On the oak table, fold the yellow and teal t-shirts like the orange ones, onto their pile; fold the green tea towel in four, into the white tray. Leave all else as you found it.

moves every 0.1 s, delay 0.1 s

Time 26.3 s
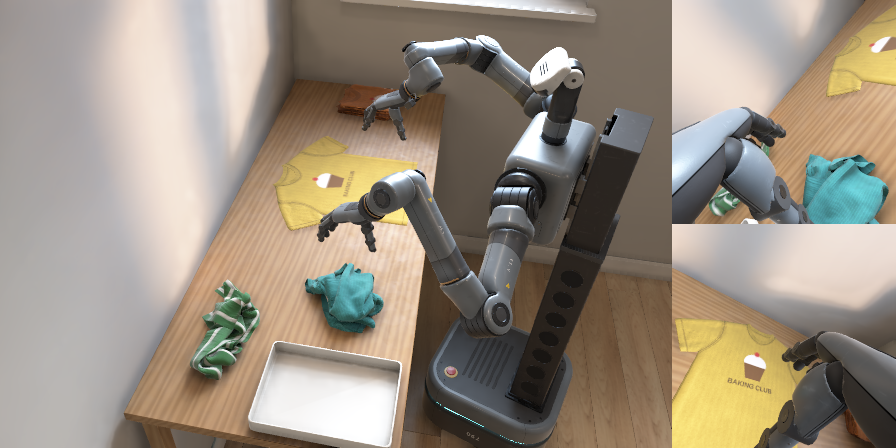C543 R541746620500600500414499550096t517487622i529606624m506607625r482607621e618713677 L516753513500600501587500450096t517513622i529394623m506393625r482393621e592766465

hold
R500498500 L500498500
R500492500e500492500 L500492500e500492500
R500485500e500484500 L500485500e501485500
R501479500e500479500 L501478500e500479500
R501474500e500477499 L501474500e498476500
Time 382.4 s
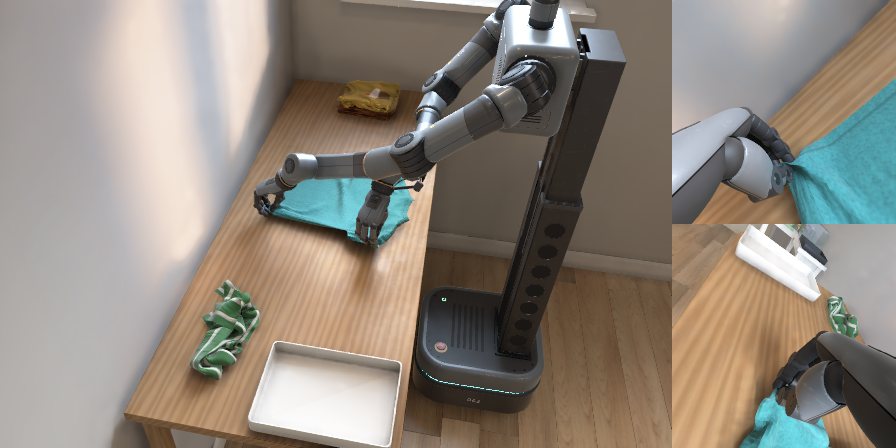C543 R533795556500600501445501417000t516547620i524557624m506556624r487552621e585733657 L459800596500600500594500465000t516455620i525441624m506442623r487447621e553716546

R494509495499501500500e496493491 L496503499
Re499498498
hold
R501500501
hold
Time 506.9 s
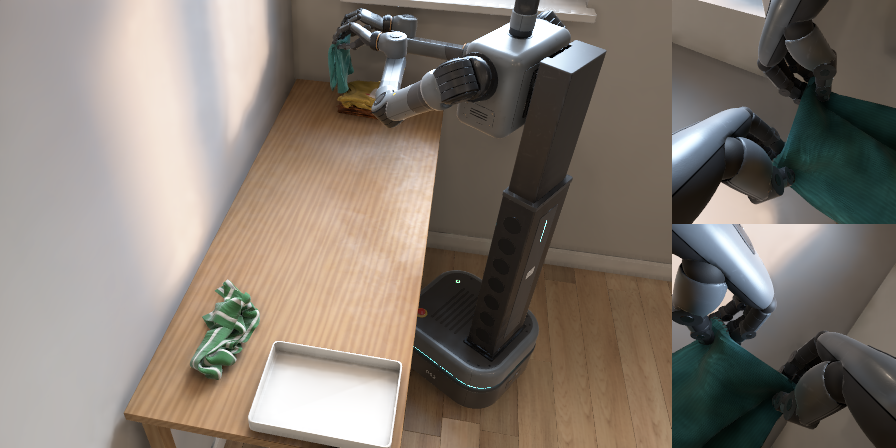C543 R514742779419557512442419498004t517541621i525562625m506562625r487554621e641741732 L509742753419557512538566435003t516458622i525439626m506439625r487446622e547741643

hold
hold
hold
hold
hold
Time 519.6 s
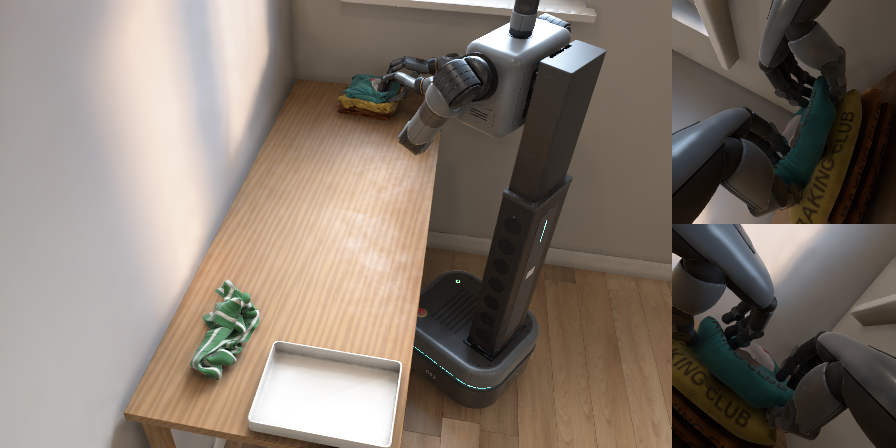C543 R561784767435575514425434505028t517526623i526571624m506570624r486568621e685753717 L554784742435574515546554430030t517476623i526430625m506429624r486432621e567759632

Rt500502500r500498500 Li500502500r500502500
Rm500499500r500497500 Lt500501500r500502500
Rt500499500m500499500 Li500499500
hold
Rt500499500m500499500r500499500 Lr500501500
Rt500499501 Lt500501500
Rt500499501i500501500
hold
Rr500499500 L501500499t500501501
R506499498500500499500i500499500 L506499498499500499500
R513498496500501497500 L512498497499501497500
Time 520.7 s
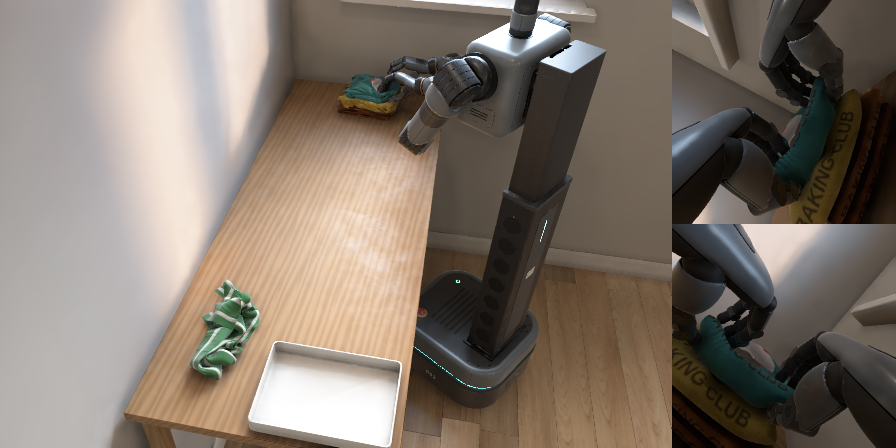C543 R562784767435575514425434505024t517528624i526569624m506568624r486563621e686753717 L555784741435575514547554430026t517474623i525432624m506431624r486436621e568759632

R517497495499502496500 L516496496499502496500
R517495494499503496500m500499500 L515496494498502496500
R514495493499503495500 L512494494498503495500t500502500i500499501r500498500e499502496
R511493493498503495500 L509493494498503495500t500503500i500498501m500498501r499493500
R510491494498503494500t500495500i500503500m500503500r499508500 L507491494498503495500
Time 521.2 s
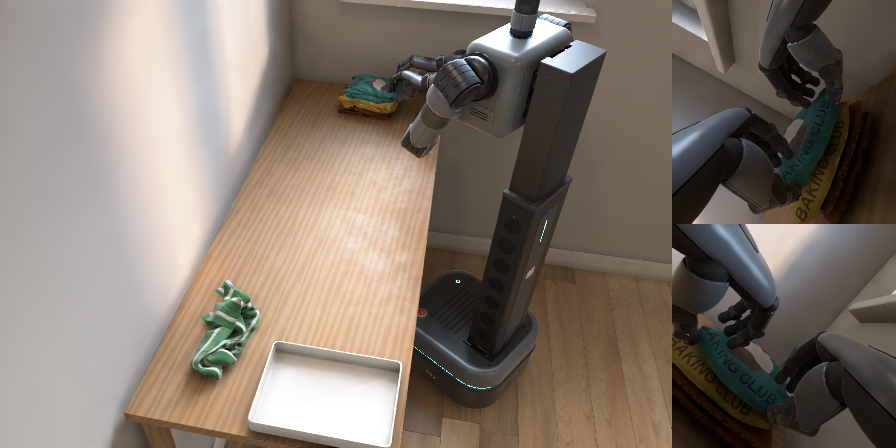C543 R570782764442580516421440510023t517528624i525568624m506567624r486562621e695746720 L562781739442580515547548427028t517475624i526431625m506431624r486435621e569760630

R509489492498503494500m500504500 L506489494498503494500i500499500m500499500
R509486491498503495500 L506486493498503494500
R508484490498503495500r500503500 L505485491498503495500
R506483490498503494500 L503483491499504495500
R504482490498503494500 L501482491499504494500
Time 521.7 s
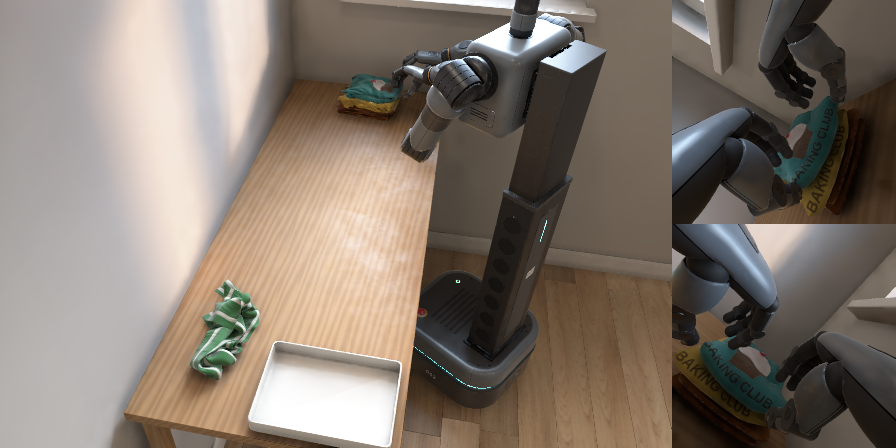C543 R576774759452586516415450518031t517523624i526571624m506571624r485571621e702721733 L566774735452586516547541422031t517477624i526430625m506430624r485429621e568762625

R503487493499503496500 L500487494499502496500
L500495497
hold
hold
B500500500
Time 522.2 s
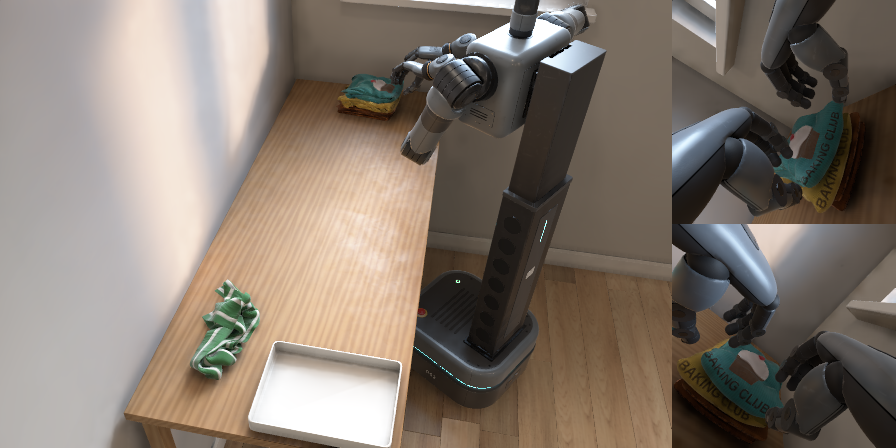C543 R577771757456588516414453520031t517523624i526571624m506571624r485571621e702712737 L566770733455588516547538420031t517477624i526430625m506430624r485429621e568762624

B495500507
B484500521
R500498498 L500499498 B470499538
R501497495 B459499546
R502496494 B454499549
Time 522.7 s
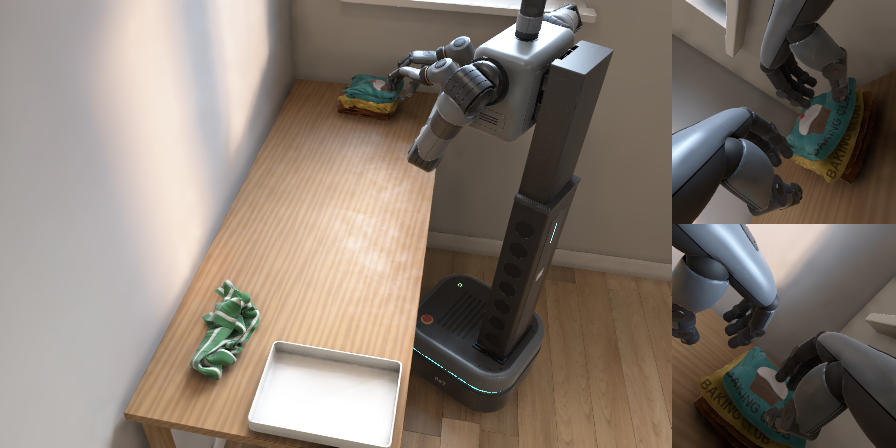C543 R569771745455588511412453512031t517523624i526571624m506571624r485571621e698712737 L561771720454588511555538425031t517477624i526430625m506430624r485429621e574762614

L502498497500500500500 B454499550
B460499547
B471500534
R498502503 L498502503 B485501515
R499502503 B497501503
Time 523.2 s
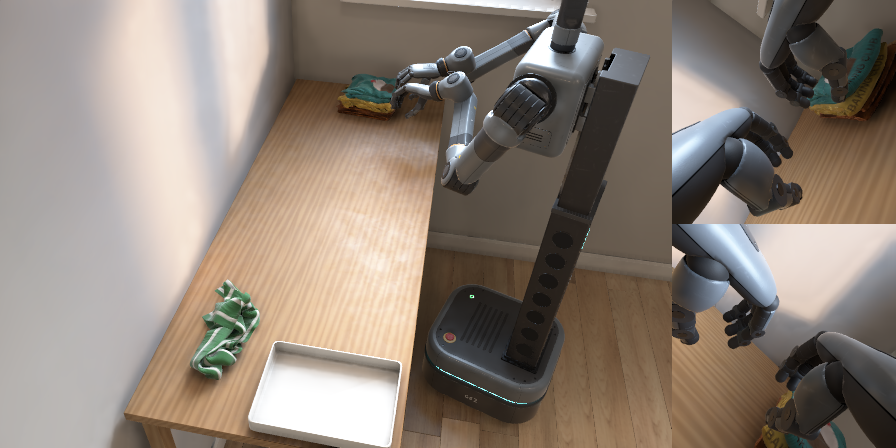C543 R567770717453588504412453496031t517523624i526571624m506571624r485571621e692711733 L564770691453588503567538436031t517477624i526430625m506430624r485429621e594762589

L499501504 B502501504
B501501513
R499500500 B500501522
R500499497 L500499496 B500501529
B500501533
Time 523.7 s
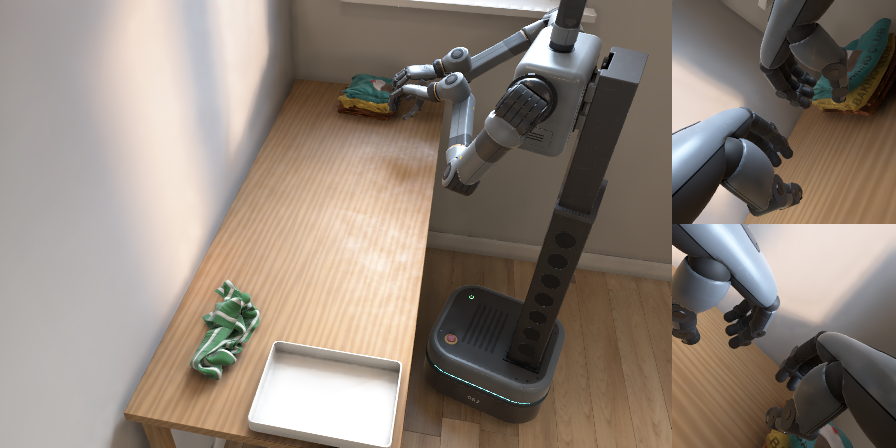C543 R563771715453588502412453493031t517523624i526571624m506571624r485571621e690712733 L561770689453588501569538438031t517477624i526430625m506430624r485429621e595762587

R499500499 B500501537
B500501541
B500501546
B500501551
R500499499500499500500 B500501556
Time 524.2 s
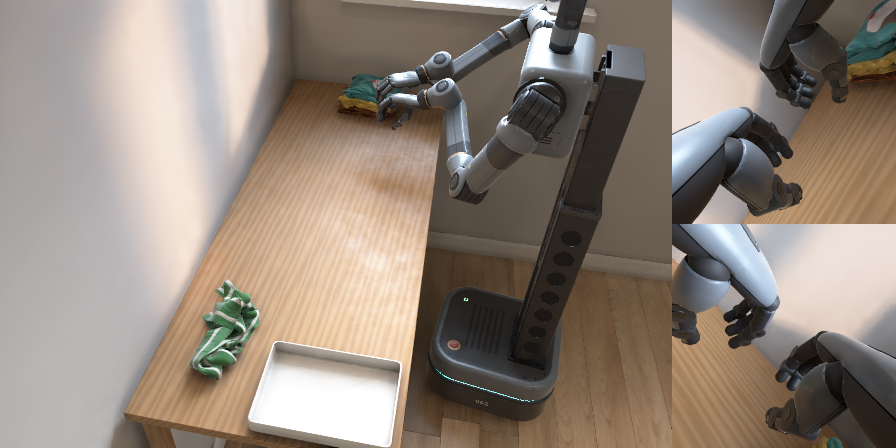C543 R548771698453588495414453480031t517523624i526571624m506571624r485571621e671712736 L549771672453588494578538450031t517477624i526430625m506430624r485429621e599762577

R499500499 B500501561
R499500499 B500501564
B501501568
L500500499 B501501572
B500501574
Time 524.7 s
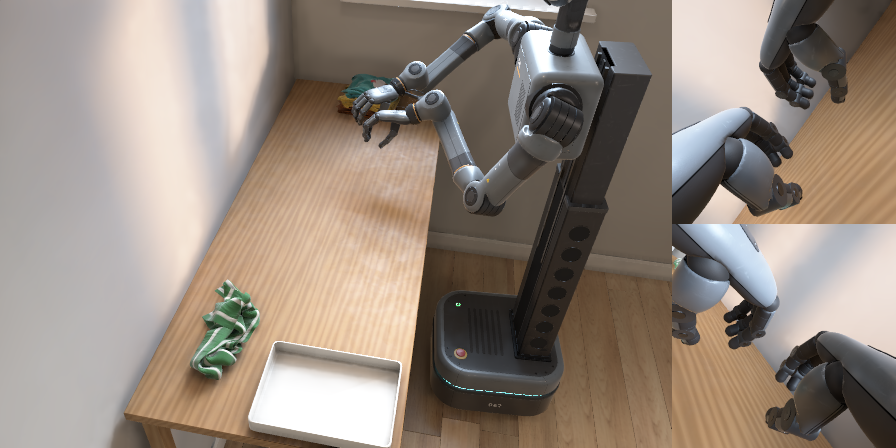C543 R529770668456588483422453459031t517523624i526571624m506571624r485571621e641712735 L537770643456588483587538470031t517477624i526430625m506430624r485429621e607762564

B499501578
B500501581
B500501583
R500500499 B500501585
B500501586
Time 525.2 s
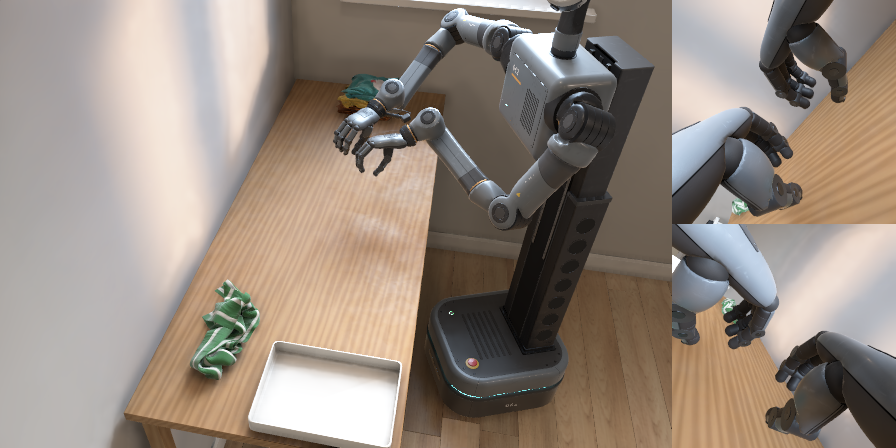C543 R516770626463588471437453438031t517523624i526571624m506571624r485571621e605712723 L531770605463588471593538497031t517477624i526430625m506430624r485429621e622762550

L500499499 B500501586
B500501585
B499501586
B499501587
L501500500 B499501587
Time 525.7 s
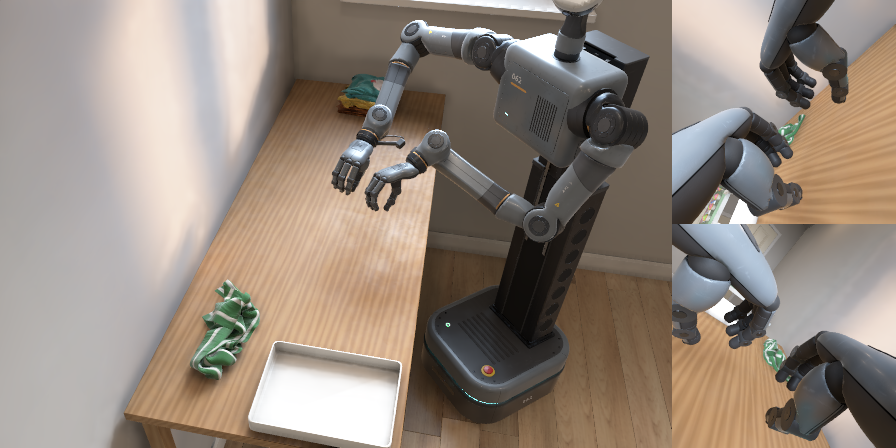C543 R517771579474588461460453421031t517523624i526571624m506571624r485571621e570712699 L538770563474588461589538526031t517477624i526430625m506430624r485429621e642762540

B500501586
B500501582
B500501580
B499501576
B499501575
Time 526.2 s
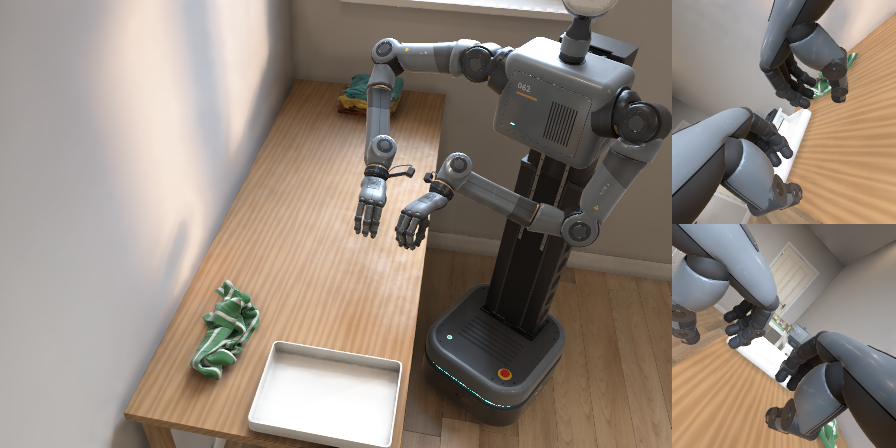C543 R532771536487588455486453413031t517523624i526571624m506571624r485571621e546712666 L557771527487588455576538552031t517477624i526430625m506430624r485429621e663762537

B499501571
B499501568
R500500500 B499501562
B500501558
L499500501 B500501554
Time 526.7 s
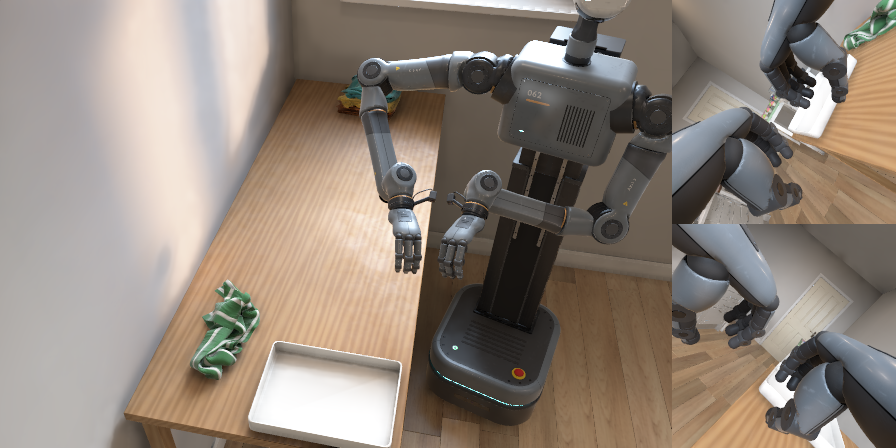C543 R557771504500588453511453412031t517523624i526571624m506571624r485571621e533712629 L583770502500588453559538571031t517477624i526430625m506430624r485429621e684762541

B499501550
B499501543
R500499501 B499501538
R499499501 L500499501 B499501534
R499500501 B499501529
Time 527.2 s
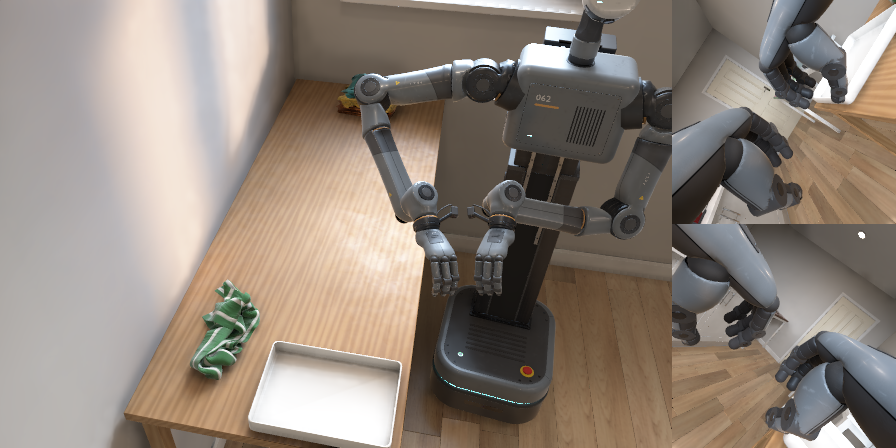C543 R573770489507588453523453415031t517523624i526571624m506571624r485571621e531712611 L599771492507588454548538579031t517477624i526430625m506430624r485429621e693762545

B500501523
B500501516
R499500500 L499500500 B500501509
R499500501500501500500
B504501500
